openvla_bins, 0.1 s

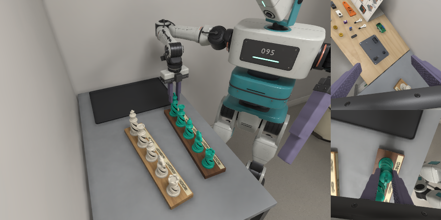R 45 -57 1019, 2 78 62, 89 -30 36, 29. L 261 98 330, -41 89 21, -91 -39 -13, 128. Camera 1506, -1 -79 -62

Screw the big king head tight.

128 128 128 128 129 128 85 128 128 128 128 128 128 255
